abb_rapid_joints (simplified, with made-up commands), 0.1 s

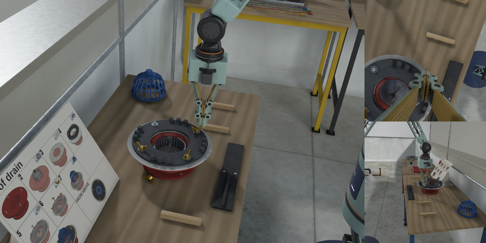R joints -4 32 117 0 30 -95, 692 50 130, 1 1 -100, -99 -15 -1, 0. Torso joints 146. Base. Camera 516 1266 931, 16 -82 -55, -97 -23 5
MoveAbsJ [-4.2,32.1,117.3,0.5,30.0,-94.5], v10, fine, tool0;
g_MoveTo 0.0;
Set_torso [145.8];
Set_base [0.0,0.0,0.0];

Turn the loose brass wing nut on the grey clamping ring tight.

MoveAbsJ [-7.4,31.8,118.2,-0.1,30.2,-86.4], v200, fine, tool0;
Set_base [0.2,-0.1,0.0];
